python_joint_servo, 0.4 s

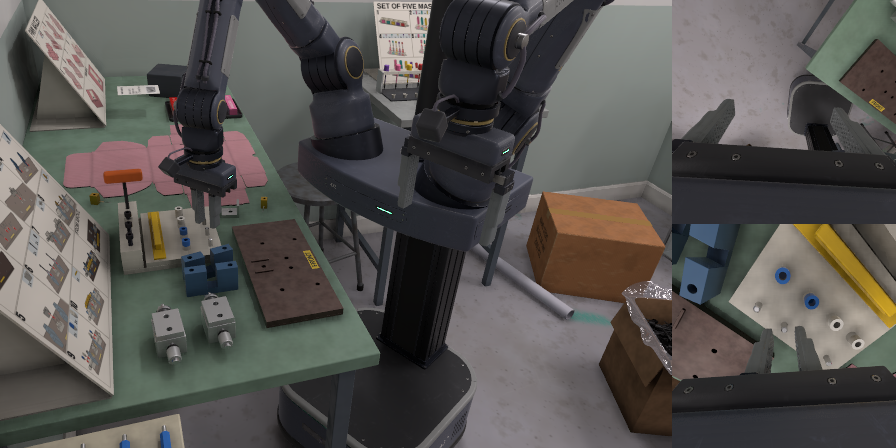R joints -7 40 -5 111 -31 34 14, 431 -179 56, 0 0 -100, 28 -96 0, 24. L joints 4 12 -1 93 -21 74 0, 433 317 287, 0 0 -100, 0 -100 0, 110. Torso joints 537. Base. Camera 993 593 633, -67 -53 -52, -66 75 7
right.servo_j([-0.117, 0.704, -0.087, 1.936, -0.545, 0.588, 0.237])
right.gripper.move(0.024)
left.servo_j([0.074, 0.212, -0.015, 1.621, -0.359, 1.294, 0.008])
left.gripper.move(0.110)
torso.move(0.537)
base.move(0.000, 0.000, 0.000)

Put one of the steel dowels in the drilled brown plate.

right.servo_j([-0.113, 0.726, -0.094, 1.931, -0.552, 0.569, 0.240])
base.move(0.000, 0.000, 0.001)
